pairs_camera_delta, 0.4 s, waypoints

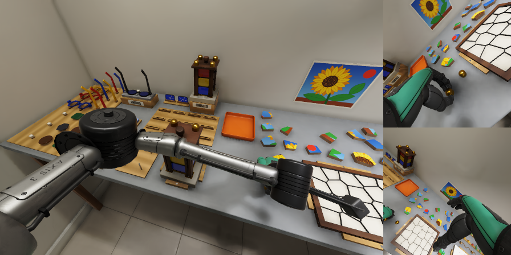R 410 -105 159, 3 73 69, 16 -68 72, 96, tips 15 -12 123, 21 106 124, 4 106 125, -13 107 122, -28 104 102. L 226 172 444, 2 73 68, -45 62 -64, 15, tips 15 -32 124, 24 -62 125, 6 -62 125, -10 -40 60, -21 -40 54. Base. Head 9 33. Camera 460, -3 -73 -68

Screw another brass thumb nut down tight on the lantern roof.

R: position x=-1 y=+0 z=+0 rotation rx=-0.4 ry=-0.4 rz=-0.4 | L: position x=-2 y=-72 z=-65 grip=-15 thumb thumb_x=+1 thumb_y=-8 thumb_z=-2 index index_x=-1 index_y=+4 index_z=-1 middle middle_x=+0 middle_y=+3 middle_z=-1 ring ring_x=+0 ring_y=-1 ring_z=-2 little little_x=+0 little_y=-1 little_z=-2 | base forward=+0 left=+0 turn_left=+0.0
